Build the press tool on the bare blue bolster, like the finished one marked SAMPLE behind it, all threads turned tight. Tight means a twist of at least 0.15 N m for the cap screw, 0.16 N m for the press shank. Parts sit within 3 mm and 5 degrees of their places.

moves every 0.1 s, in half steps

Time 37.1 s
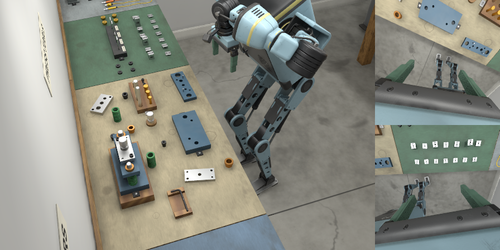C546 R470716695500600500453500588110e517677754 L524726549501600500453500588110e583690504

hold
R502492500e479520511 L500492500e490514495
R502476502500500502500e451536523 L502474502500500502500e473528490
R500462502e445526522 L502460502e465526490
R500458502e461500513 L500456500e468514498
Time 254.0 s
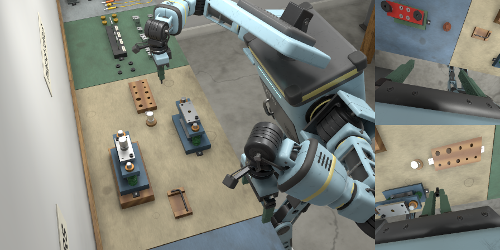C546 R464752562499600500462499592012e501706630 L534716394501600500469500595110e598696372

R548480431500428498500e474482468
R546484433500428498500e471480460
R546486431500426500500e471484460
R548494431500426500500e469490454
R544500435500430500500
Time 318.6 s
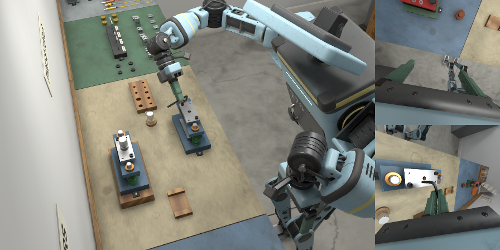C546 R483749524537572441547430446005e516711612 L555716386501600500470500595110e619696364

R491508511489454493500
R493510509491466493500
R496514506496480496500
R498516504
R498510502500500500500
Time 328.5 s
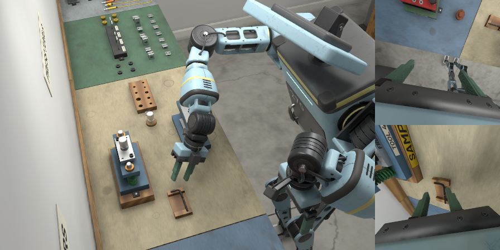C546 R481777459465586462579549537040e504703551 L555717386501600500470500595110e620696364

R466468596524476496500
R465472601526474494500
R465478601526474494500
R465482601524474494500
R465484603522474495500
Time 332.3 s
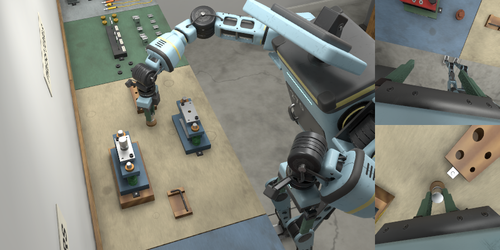C546 R451786542500600500530500595027e506708591 L555717386501600500470500595110e619696364

R502456498500498500500
R514434493500484500500
R529426488500468500500e511458515
R543426481500452500500
R553430479500442500500
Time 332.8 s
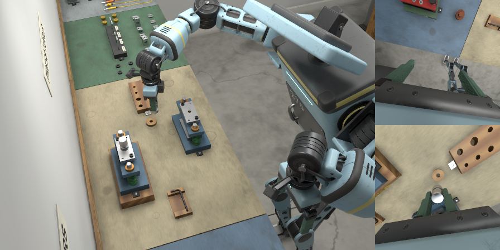C546 R458768539499600500503500600027e509699594 L555716386501600500470500595110e619696364

R559436476500436500500
R561440476500434500500
R560444474502434500500e513472511
R560448472502432500500e510472505
R564452472500430498500e508476505
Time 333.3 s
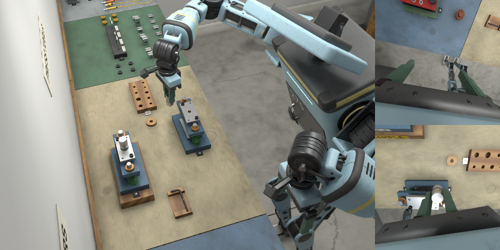C546 R474753532499600500443499582027e512692599 L555717386501600500470500595110e620696364

R566460474500430498500e508484505
R564470474500430500500e504490502
R558484474500434500500e502494500
R545506481500454498500e500500500
R529524486500476498500
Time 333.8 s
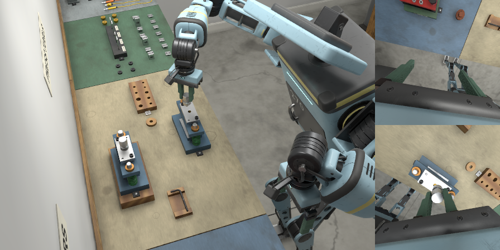C546 R489749526500600500409500541027e513689600 L555717386501600500470500595110e620696364

R514526493500490500500
R504516498
R500508502
hold
hold
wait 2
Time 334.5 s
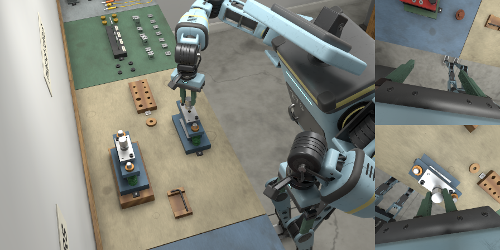C546 R490753525500600499408500538027e513691600 L555716386501600500470500595110e619696364

R502510500
R502520500
R502522500502500498500
R500514500
R500506500
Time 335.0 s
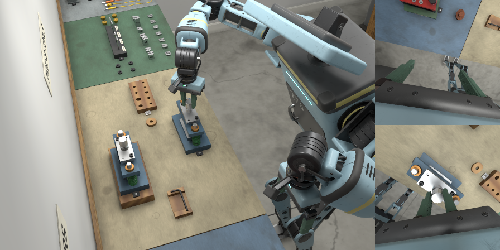C546 R491756526501600500408500538027e512693599 L555716386501600500470500595110e619696364

hold
hold
R500504498500548502500
R500504498500594502500e502488498
R500504498500610502500
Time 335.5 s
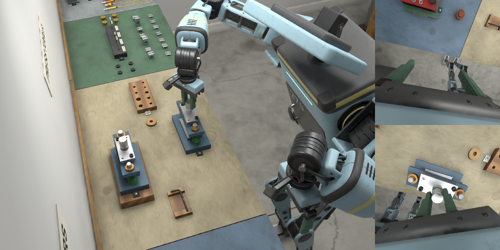C546 R491756526501600500433500574027e512692599 L555717386501600500470500595110e619696364

R500504500500612502500e502488498
R500504500500612502500
R500504498500612502500e504486494
R500504498500612502500
R500502500500612502500e504486496
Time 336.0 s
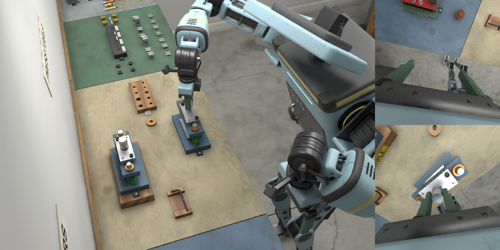C546 R491757526501600500530500595027e513689598 L555716386501600500470500595110e620696364

R500502500500612502500
R500502500500612502500e503484492
R500502498500612502500
R500502498500612502500e505478492
R500502500500612500500
